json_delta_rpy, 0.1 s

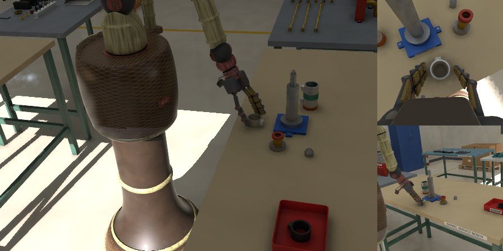R 459 218 36, 50 1 -86, 3 -100 0, 76. Base. Camera 1309 -980 978, -59 59 -55, 74 66 -9

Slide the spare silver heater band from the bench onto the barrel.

{"arm": {"grip": 0.33}}
